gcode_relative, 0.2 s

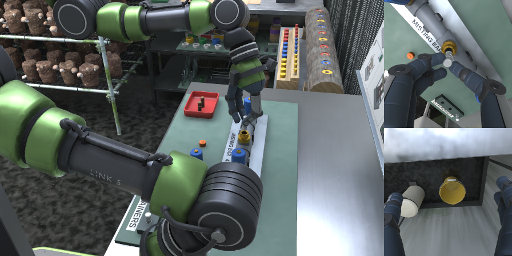R 624 -271 88, 0 0 -100, 100 0 0, 126, tips 0 -75 146, 12 74 147, -12 74 147. L 678 157 141, -4 4 -100, 69 -72 -5, 3, tips 0 10 145, 12 -12 147, -12 -8 145. Base. Camera 728 -549 617, -20 79 -58, 98 21 -4

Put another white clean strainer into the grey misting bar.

T2 G91 G1 X-0.1 Y0.3 Z-5.8 A0.0 B0.0 C0.0 S0.0
